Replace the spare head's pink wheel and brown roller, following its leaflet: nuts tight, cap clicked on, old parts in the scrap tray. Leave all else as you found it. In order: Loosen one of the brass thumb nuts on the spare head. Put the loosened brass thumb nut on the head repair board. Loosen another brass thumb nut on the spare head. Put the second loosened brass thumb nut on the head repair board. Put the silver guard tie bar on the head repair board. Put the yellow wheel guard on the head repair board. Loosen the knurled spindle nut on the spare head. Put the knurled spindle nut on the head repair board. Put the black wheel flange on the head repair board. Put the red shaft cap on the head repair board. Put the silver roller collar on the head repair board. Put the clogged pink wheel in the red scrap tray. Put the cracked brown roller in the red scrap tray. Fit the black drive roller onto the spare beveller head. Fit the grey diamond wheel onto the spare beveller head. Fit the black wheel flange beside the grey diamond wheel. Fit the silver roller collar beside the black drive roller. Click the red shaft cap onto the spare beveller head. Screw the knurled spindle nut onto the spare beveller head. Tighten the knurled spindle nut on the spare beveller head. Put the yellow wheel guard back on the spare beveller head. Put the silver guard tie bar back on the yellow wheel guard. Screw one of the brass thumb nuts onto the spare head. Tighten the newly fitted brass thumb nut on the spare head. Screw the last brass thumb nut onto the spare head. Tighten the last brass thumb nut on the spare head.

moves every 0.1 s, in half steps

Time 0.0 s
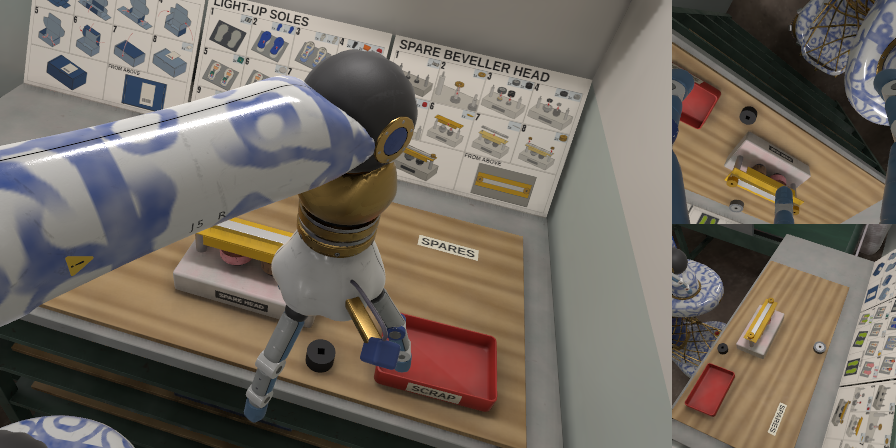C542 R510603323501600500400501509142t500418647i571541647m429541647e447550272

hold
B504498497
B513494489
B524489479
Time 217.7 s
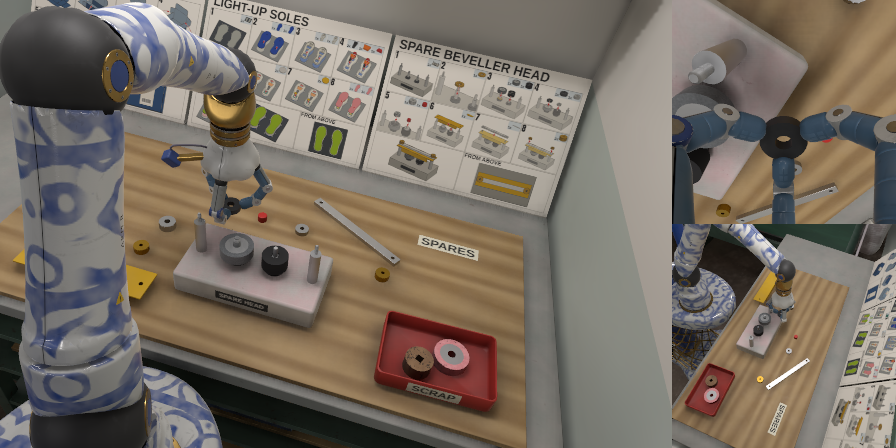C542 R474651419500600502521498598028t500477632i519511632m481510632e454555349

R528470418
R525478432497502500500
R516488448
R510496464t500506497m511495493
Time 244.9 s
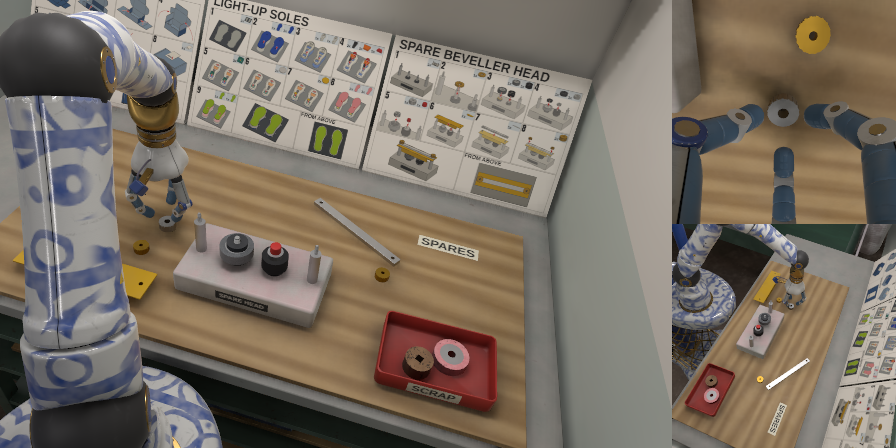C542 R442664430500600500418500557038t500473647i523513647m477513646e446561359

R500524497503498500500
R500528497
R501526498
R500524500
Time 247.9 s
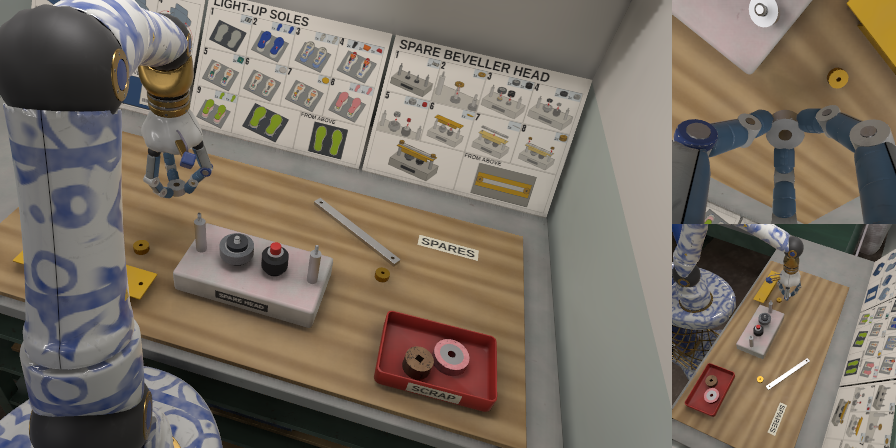C542 R450645424500600501400500502023t500482646i517510645m483510645e454554347

R577448445497414500500
R583468440497414500500
R586488440500416500500
R580506444500428500500
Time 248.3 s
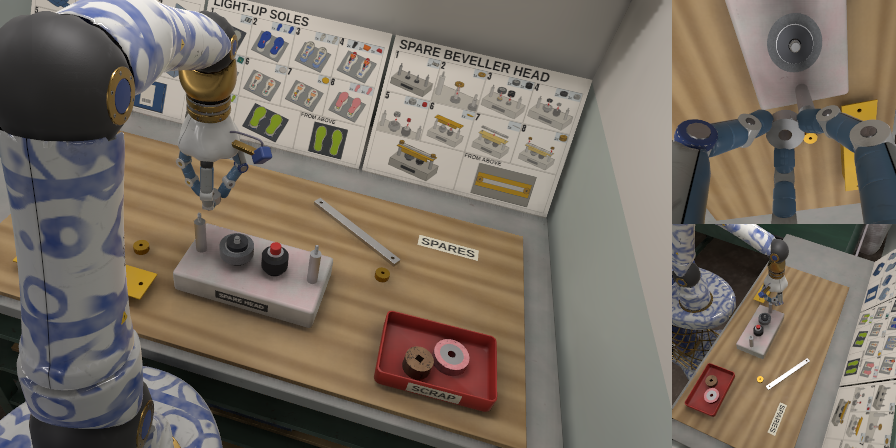C542 R467637412499600501418499443023t500482646i517510645m483510645e459550334

R567520452498448499500
R548528465498468499500
R528530479498484499500t500514493m518489490
R513522490
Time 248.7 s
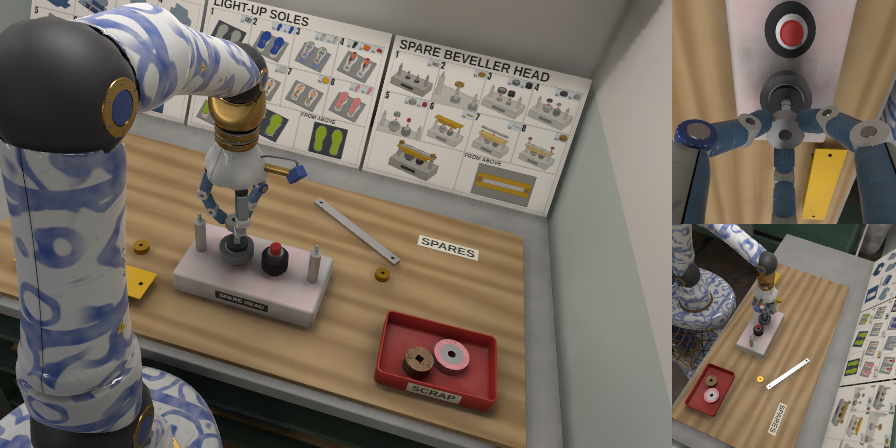C542 R478643404499600500436499423023t500482646i517510645m483510645e461549331

R505510497
hold
hold
hold
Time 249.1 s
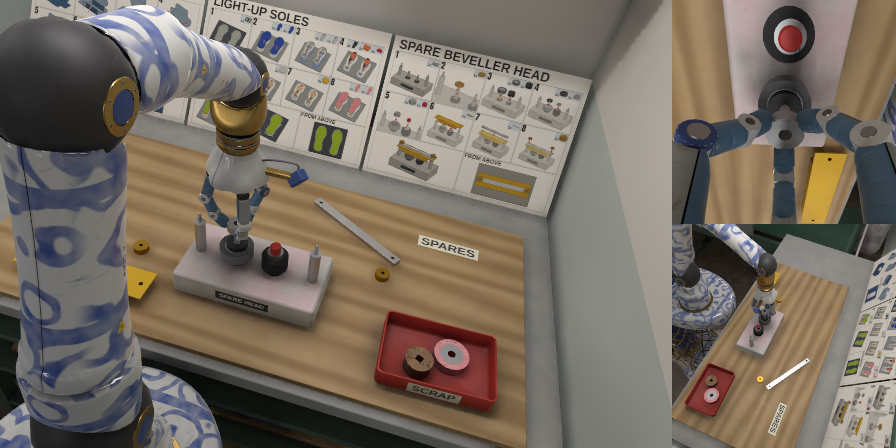C542 R479644404499600500436499423023t500482646i517510645m483510645e461549331

R500510500501500498500
R500520497
R498522499
R500516500
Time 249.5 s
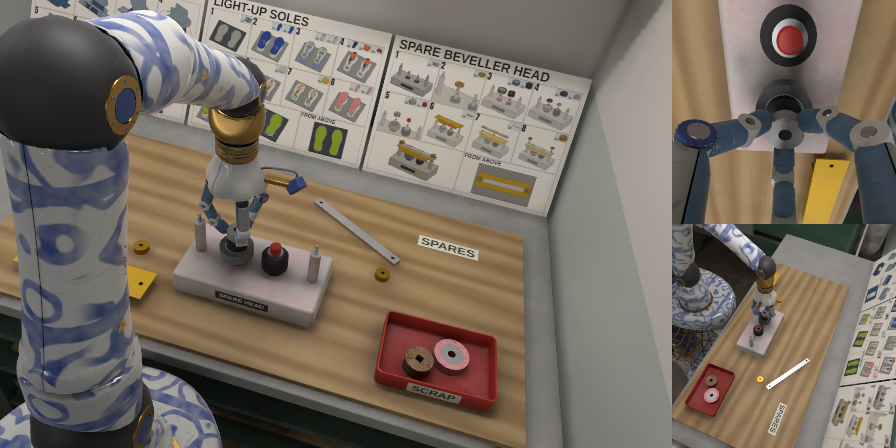C542 R479647404500600500436500423023t500482646i517510645m483510645e461549332

R500512500
R500510500
R500506500
Rt500515492m519490489
Rt500516492i480488489m520490489
hold
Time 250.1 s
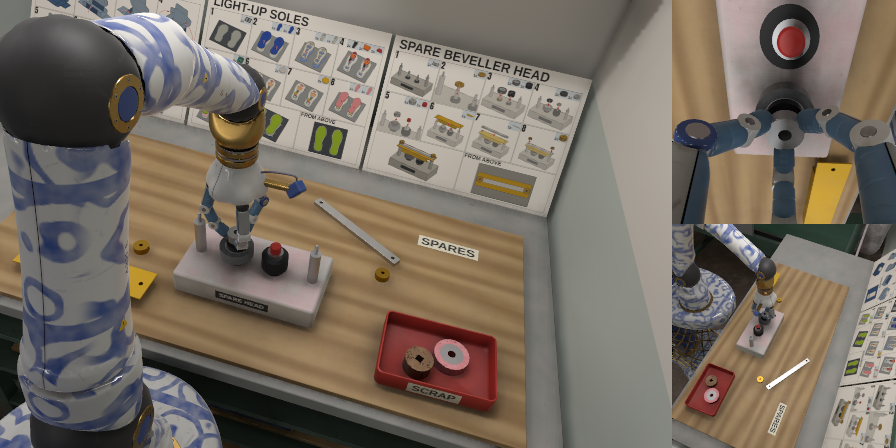C542 R479649404500600500436500423023t500482646i517510645m483510645e461549333

R500504500500504500500t500517492i479487488m521488488
R500504500500518500500i479487487
R500504500500538500500
R500504500500570500500i478488487
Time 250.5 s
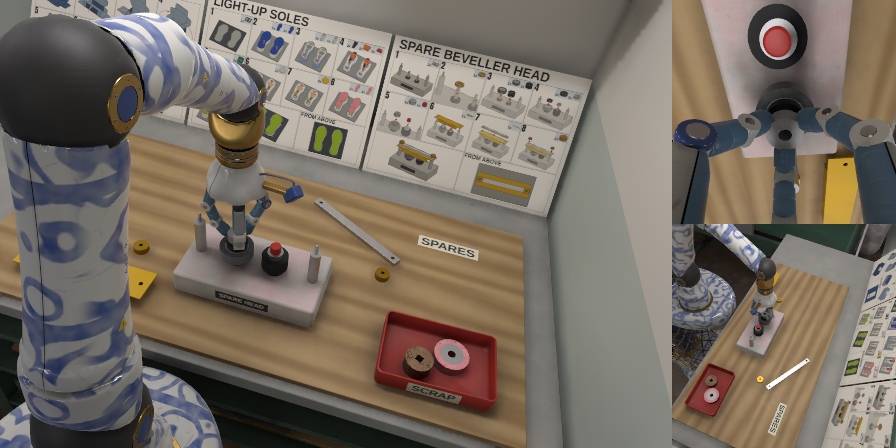C542 R479649404500600500422500437022t500482646i518509645m484510645e461549333

R500502500500598500500
R500502500500614500500
R500504500500620500500
R498502499499622502500i479489488m520489489
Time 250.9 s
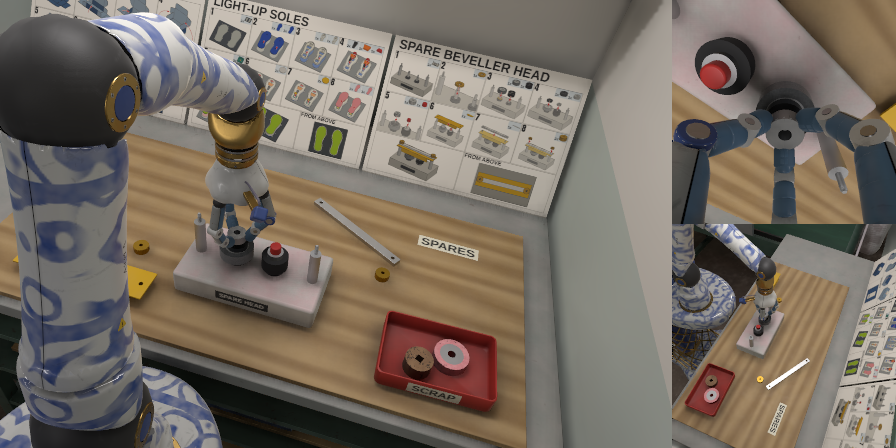C542 R479649404501600500401501513022t500481646i518509645m484510645e461549333

R498502499499624502500
R498502499500622500500
R498502499500622500500
R499502502500622500500t500516492i480490489m519489489
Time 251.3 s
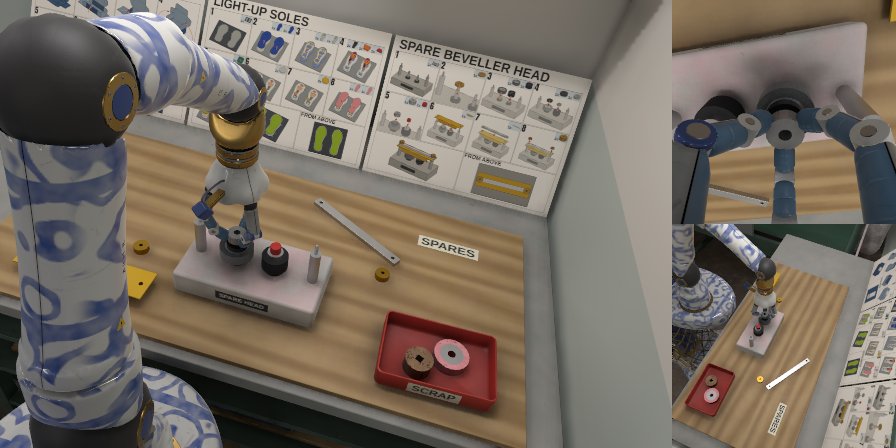C542 R479649404501600500439500579022t500482646i517509645m483510645e460550333

R499502502499622502500e489502506
R499502502500622500500
R499502502500622500500
R499502502500624500500
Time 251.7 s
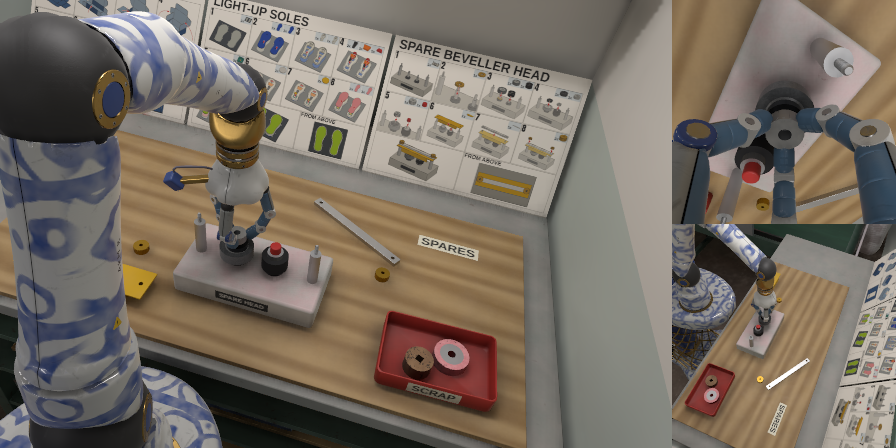C542 R479649404500600499532500595023t500481646i517509645m483510645e459550334

R499502502500622500500
R499502502500622500500
R499502502502622501500
R499502502502624501500
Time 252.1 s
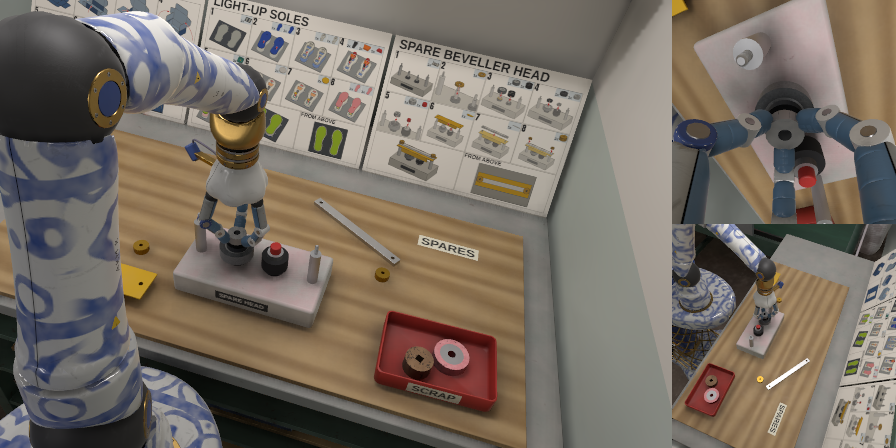C542 R479649403499600500594501535023t500481646i517510645m483510645e458550334

R500500503500622500500
R500500503500622500500
R500502503500622500500
R500502503500622500500
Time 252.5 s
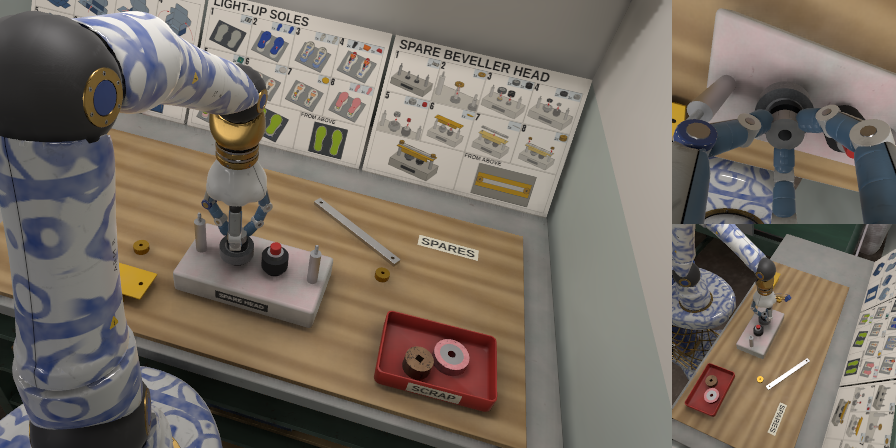C542 R479649404500600500587501450022t500481646i517510645m483510645e457550334

R502500501500620500500
R502500501500618500500
R502500501500612500500
R502500501500586500500
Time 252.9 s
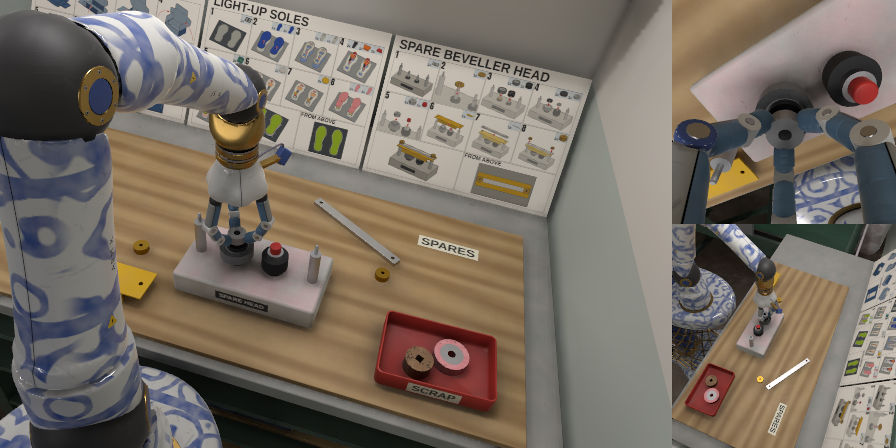C542 R479649404500600501522501402023t500482646i517510645m483510645e457550334

R500500500500558500500
R500496500500528500500
R500492500
hold
R503494500500500500500
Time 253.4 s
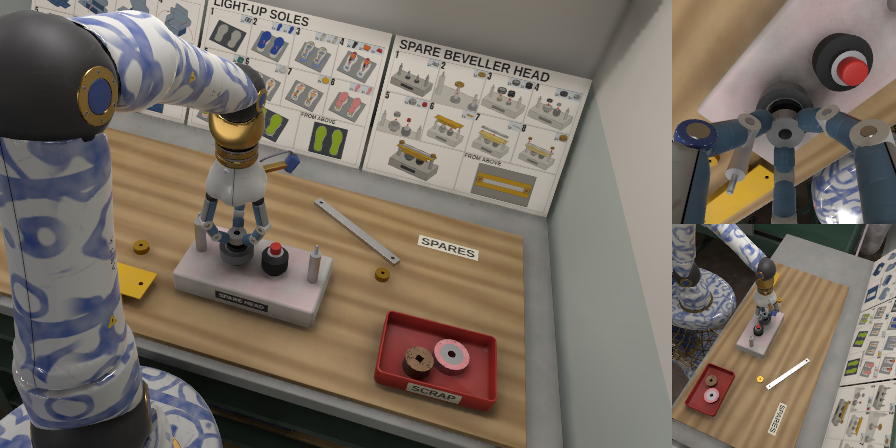C542 R479649404500600501504501400023t500481646i518510645m483510645e456550334

Rt500515493i480490489m518489490
hold
Rt500511495i485493493m514492493
R500498500t500504498i495497498m505497498
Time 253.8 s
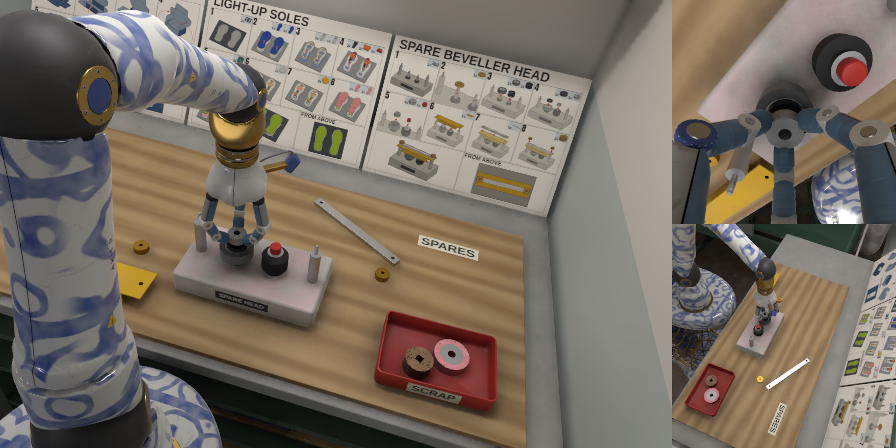C542 R479649404500600500504500400023t500481646i517510646m483510646e456550334

R500500500500498500500t500499500i501500500m500501500
R500500500500482500500t500499500i501500500m499500500
R500500500500462500500t500498500i501501500m499501500
R501500498500430500500i502501499m499501499
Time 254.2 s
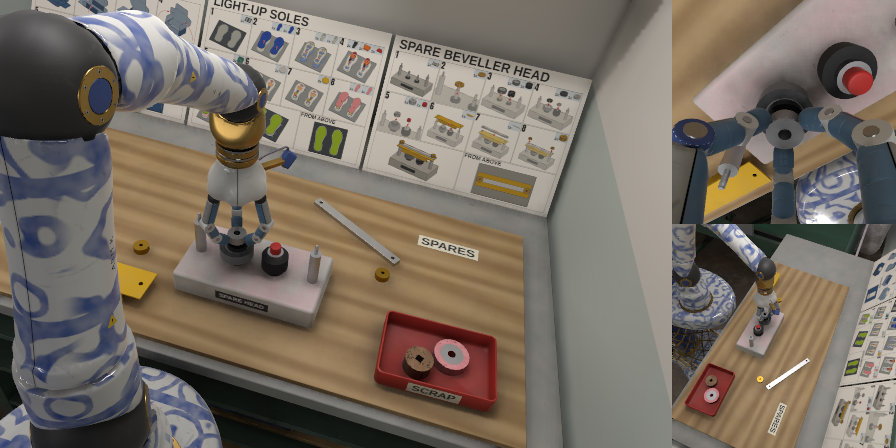C542 R479649404500600500523500403028t500479646i519511646m481511646e457550334

R500502500500402500500t500496499i503501499m498502499
R500500500500386500500t500497500i503501500
R500500500500380500500t500498500i501500500
R500500500500380500500t500498501i501501501m498501501
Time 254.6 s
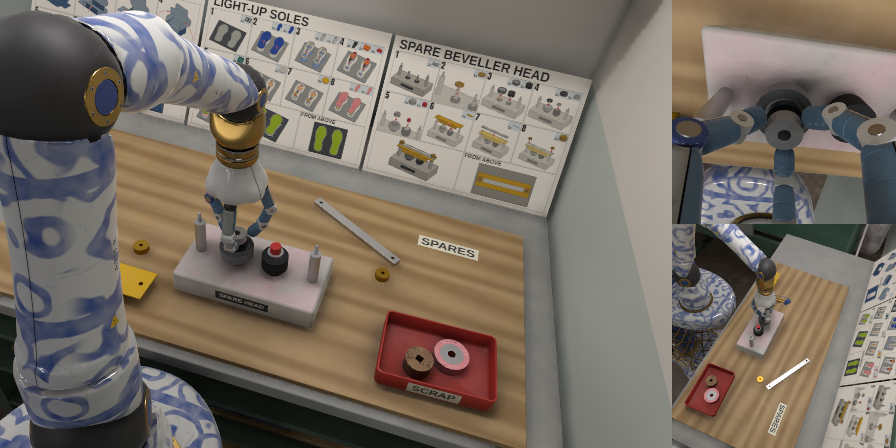C542 R479649404500600500587500451033t500476646i522512646m479513645e457550334

R500500500500380500500i501501501
R500500500502380501500t500498500
R500500500502380501500m499500500
R500498500500380500500t500499500i501500500m499500500
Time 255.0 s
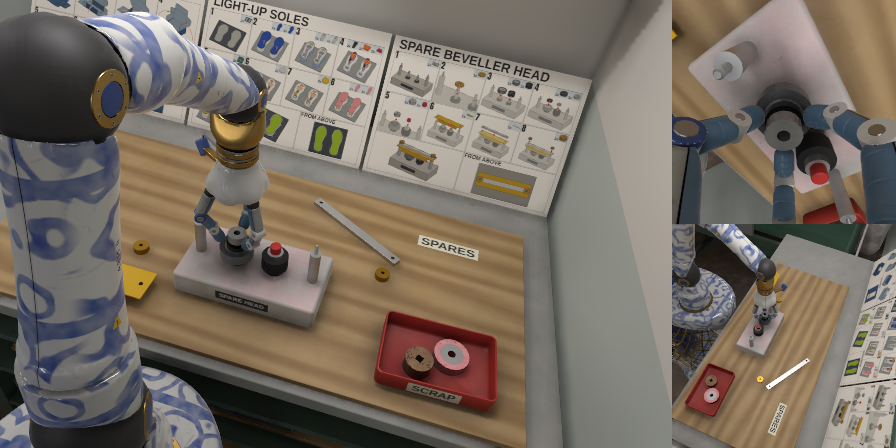C542 R479649404500600500593500536036t500474646i523513646m477513646e458550334

R500498500500378500500
R500500500500378500500
R500500500500380500500
R500500500500380500500
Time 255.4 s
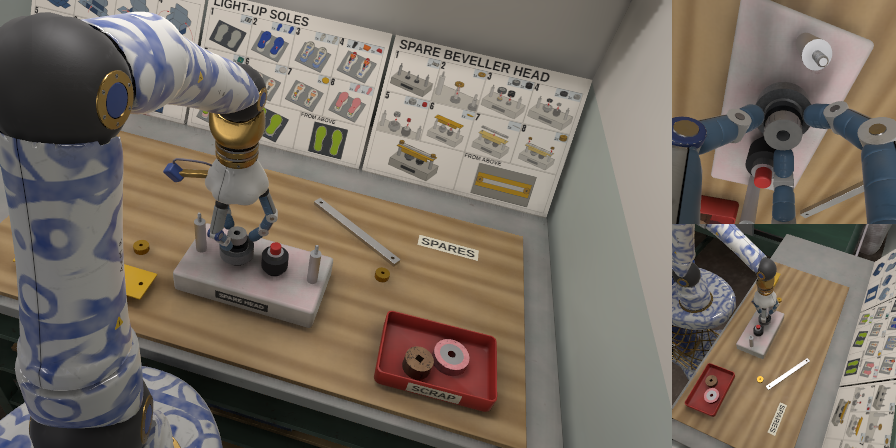C542 R479649404500600500532500595037t500473646i523513646m477513646e459550334

R500500500500380500500
R500500500500378500500
R500498500500380500500
R500498500500380500500
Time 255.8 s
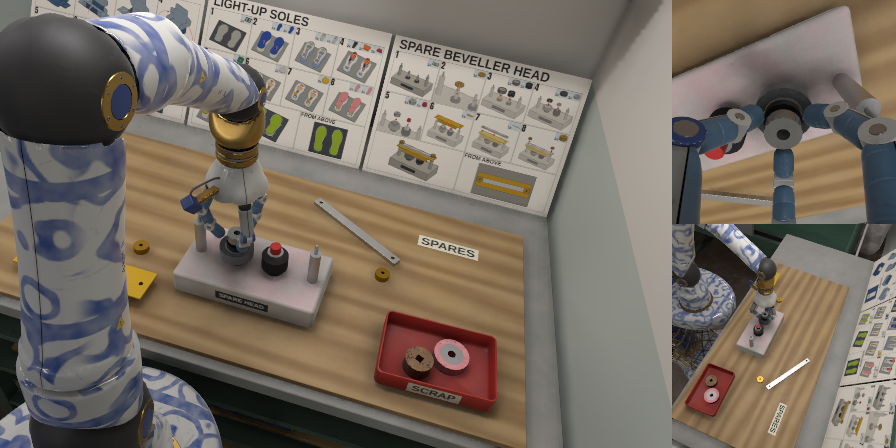C542 R479649404500600500456500590037t500473646i523513646m477513646e460550333

R500500500500380500500
R501500498500380500500
R500500500500380500500
R500500500500378500500
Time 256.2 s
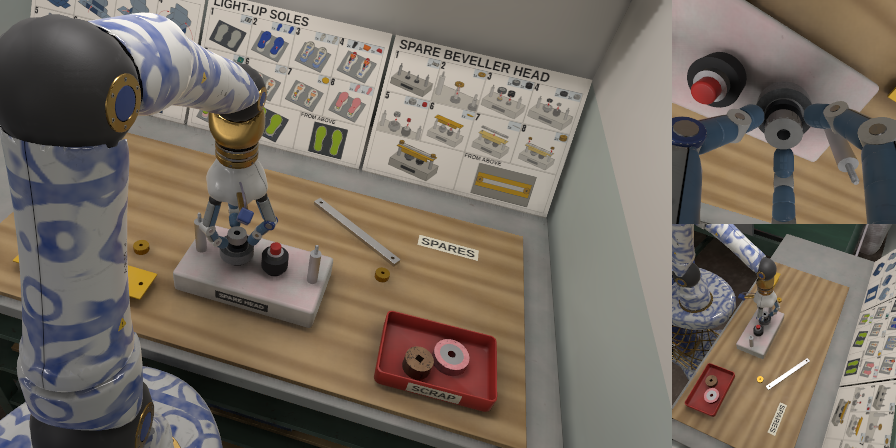C542 R479649404500600500401500513037t500473646i523513646m477513646e461550333

R500500500500380500500
R500500500500382500500
R500498500500390500500t500502500i498499500m502499500
R500498500500414500500t500505500i496498500m504498500
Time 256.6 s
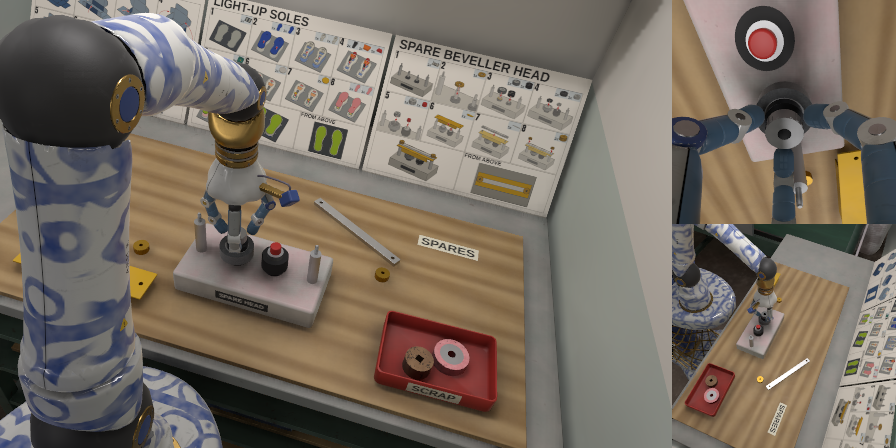C542 R479649404500600500423500436036t500474646i523513646m478513646e461550333

R500500500502444501500
R500500500502472501500t500505500i496498500m504498500
Rt500504498i495497498m505497498
Rt500516493i480489490m519489490
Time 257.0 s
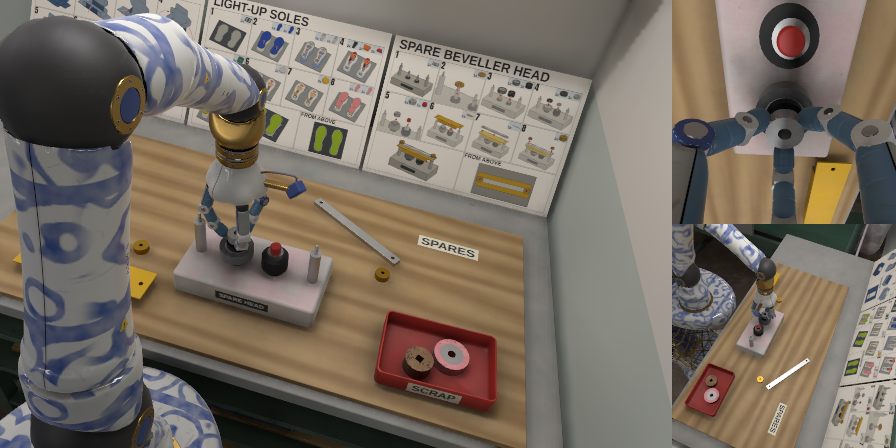C542 R479649404500600500436500423024t500480646i518510646m483510645e462550333

Rt500524487i470483480m529483480
R500498500500502500500t500525486i469482477m530483478
R501498498500518500500t500523487i471483479m529484480
R501498498500538500500t500521488i473484481m527486482
R501498498500570500500t500520490i474485483m525487484
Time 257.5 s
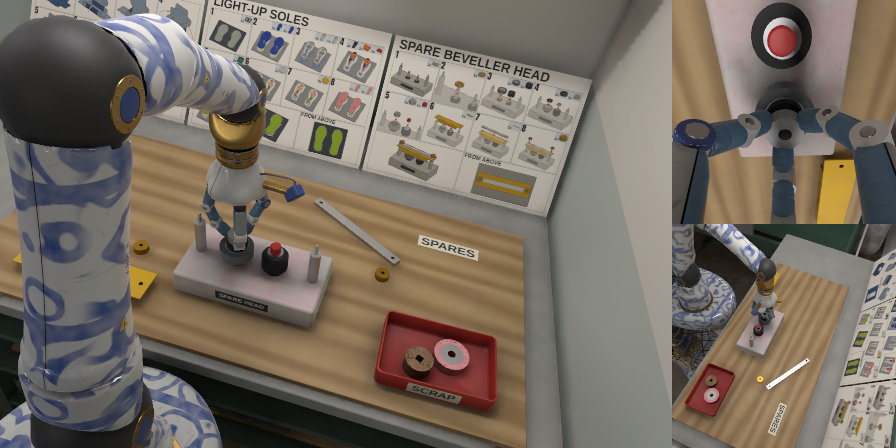C542 R479649404500600500426500432022t500482645i517510645m484509645e461550333

R501498498500598500500t500519490i475485484m524488485
R501498498498614499500t500518490i476486484e490500502
R500498497498620499500t500518491i476486485m523488486
R498498499500620500500m523488486
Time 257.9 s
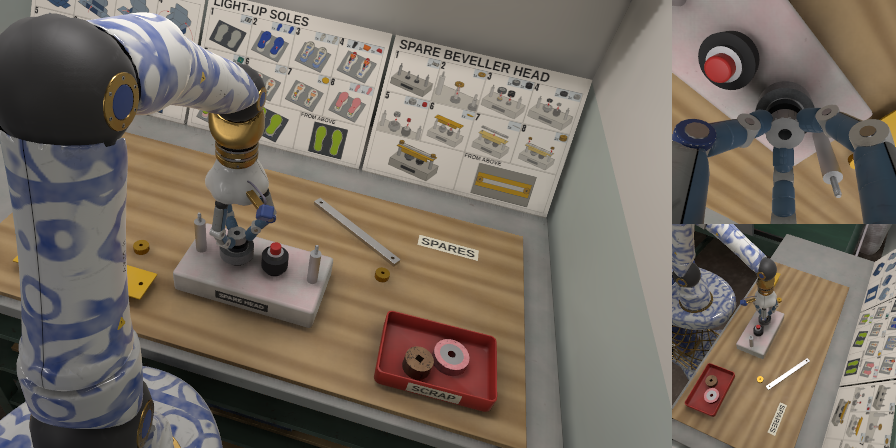C542 R479649404501600500400501504022t500481645i518510646m484509645e460550333

R498498499500620500500
R498498499500622500500t500517491i477487485m522489487
R498498499500622500500
R498498499500620500500
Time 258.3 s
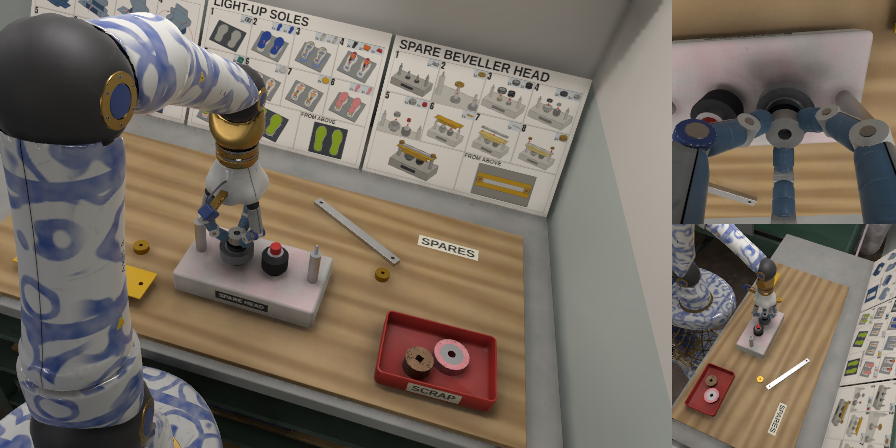C542 R479649404501600500439501580022t500481645i518509646m484509645e460550334

R498498499499620502500i477487486m521489487
R498498499502620501500
R497498500500620500500
R497498500500622500500
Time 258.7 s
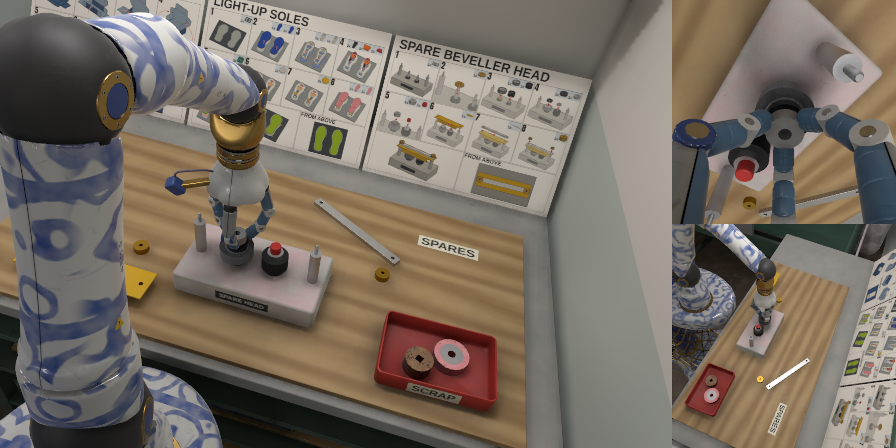C542 R479649404500600500511500599022t500481645i518509646m484509645e459550334

R497498500500622500500
R497498500500622500500
R499498502500620500500
R499498502500620500500
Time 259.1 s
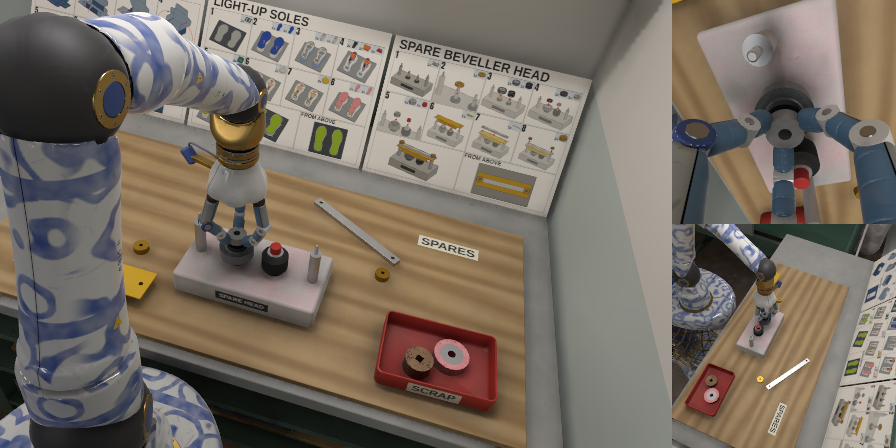C542 R479649403500600499590500545022t500481645i518509646m484509645e459550334

R499498502500620500500
R499498502500622500500
R500498503500620500500e489500501
R500498503500620500500
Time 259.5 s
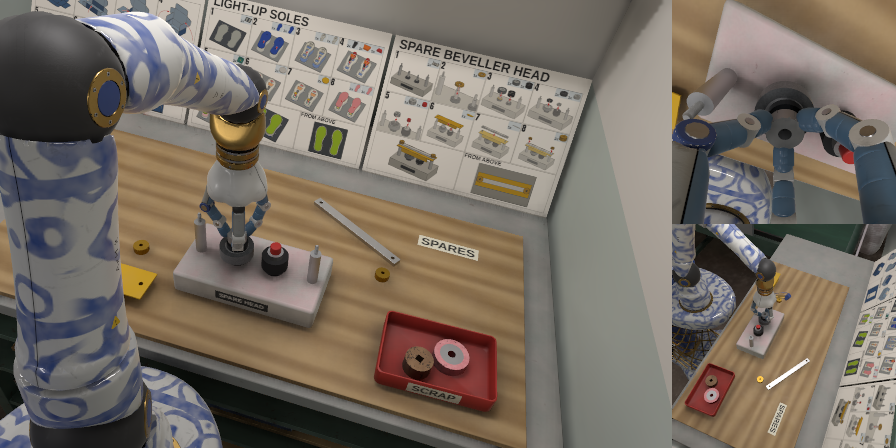C542 R479649403499600500595500470022t500481645i518509646m484509645e457550334

R500498503501620498500
R502500501501618498500
R502498501500610500500t500513494i482490490m517492491
R502498501500586500500t500504498i494496497m506497497
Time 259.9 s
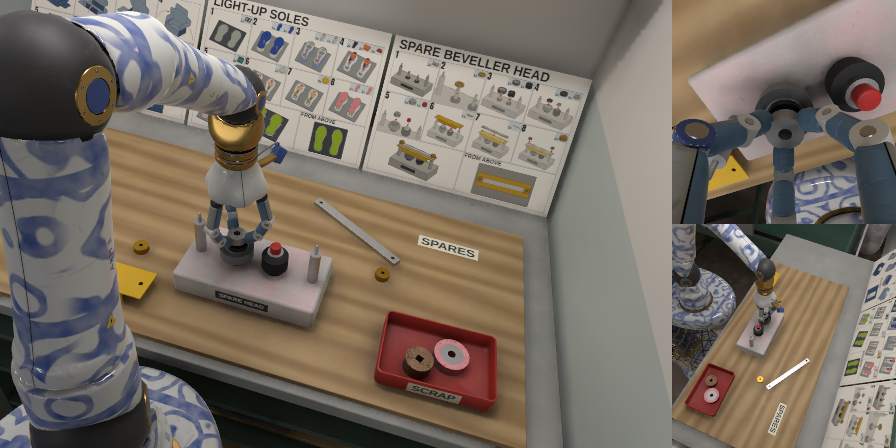C542 R479649404500600500530501405022t500481645i518510646m484509645e456550334

R502498501500554500500t500499500i500501500m499500500
R501500498500512500500i501500500m499500500
R501500498500472500500t500498500i501501500m499500500
R501500498500430500500t500498500i502501500m499501500
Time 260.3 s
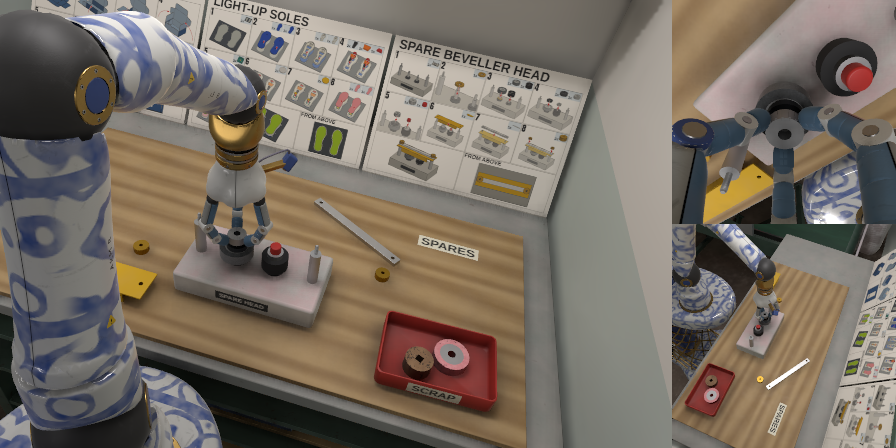C542 R479649404500600501517501401027t500479646i519511646m481510646e456550334

R500500500500400500500t500497500i503502500m498502500
R500500500500386500500i502501500
R500500500500382500500
R500498500500380500500t500498500i501501500m498501500
